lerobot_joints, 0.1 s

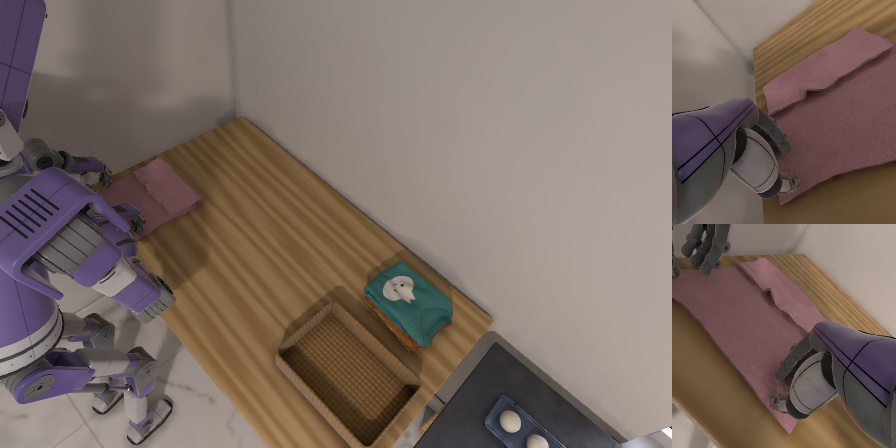R joints 35 9 -77 113 -20 -96 71, 289 85 797, 0 0 -100, 100 5 0, 17, tips 15 31 124, 21 62 125, 4 63 125, -12 58 122. L joints -5 29 6 129 23 -65 10, 341 265 819, 0 -1 -100, -100 8 0, 26, tips 14 -26 124, 21 -67 126, 4 -67 125, -12 -68 122. Torso joints 472. Base. Camera -110 -754 1888, 58 25 -77, 54 -83 13
{"right_j1.pos": 34.9, "right_j2.pos": 9.3, "right_j3.pos": -76.7, "right_j4.pos": 112.5, "right_j5.pos": -19.9, "right_j6.pos": -95.9, "right_j7.pos": 71.1, "right_grip.pos": 18, "right_thumb_x.pos": 15.2, "right_thumb_y.pos": 30.7, "right_thumb_z.pos": 123.9, "right_index_x.pos": 20.8, "right_index_y.pos": 62.2, "right_index_z.pos": 125.1, "right_middle_x.pos": 3.9, "right_middle_y.pos": 62.9, "right_middle_z.pos": 125.2, "right_ring_x.pos": -12.4, "right_ring_y.pos": 57.6, "right_ring_z.pos": 121.7, "left_j1.pos": -5.3, "left_j2.pos": 28.6, "left_j3.pos": 5.9, "left_j4.pos": 129.2, "left_j5.pos": 23.2, "left_j6.pos": -64.6, "left_j7.pos": 9.8, "left_grip.pos": 27, "left_thumb_x.pos": 14.4, "left_thumb_y.pos": -26.1, "left_thumb_z.pos": 124.0, "left_index_x.pos": 21.2, "left_index_y.pos": -67.3, "left_index_z.pos": 125.7, "left_middle_x.pos": 4.1, "left_middle_y.pos": -67.0, "left_middle_z.pos": 125.2, "left_ring_x.pos": -12.4, "left_ring_y.pos": -67.7, "left_ring_z.pos": 121.7, "t1.pos": 472.1, "forward.pos": 0.0, "left.pos": 0.0, "turn_left.pos": 0.0}

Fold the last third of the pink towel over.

{"right_j1.pos": 34.9, "right_j2.pos": 9.3, "right_j3.pos": -76.7, "right_j4.pos": 112.4, "right_j5.pos": -19.9, "right_j6.pos": -95.8, "right_j7.pos": 71.1, "right_grip.pos": 18, "right_thumb_x.pos": 14.8, "right_thumb_y.pos": 30.1, "right_thumb_z.pos": 124.0, "right_index_x.pos": 20.9, "right_index_y.pos": 62.7, "right_index_z.pos": 125.3, "right_middle_x.pos": 3.9, "right_middle_y.pos": 63.0, "right_middle_z.pos": 125.4, "right_ring_x.pos": -12.5, "right_ring_y.pos": 57.6, "right_ring_z.pos": 121.8, "left_j1.pos": -5.8, "left_j2.pos": 28.1, "left_j3.pos": 5.2, "left_j4.pos": 128.0, "left_j5.pos": 22.0, "left_j6.pos": -63.0, "left_j7.pos": 9.3, "left_grip.pos": 27, "left_thumb_x.pos": 14.5, "left_thumb_y.pos": -25.8, "left_thumb_z.pos": 124.1, "left_index_x.pos": 21.1, "left_index_y.pos": -67.7, "left_index_z.pos": 125.7, "left_middle_x.pos": 4.1, "left_middle_y.pos": -67.1, "left_middle_z.pos": 125.2, "left_ring_x.pos": -12.4, "left_ring_y.pos": -67.8, "left_ring_z.pos": 121.7, "t1.pos": 472.0, "forward.pos": 0.0, "left.pos": -0.2, "turn_left.pos": 0.0}
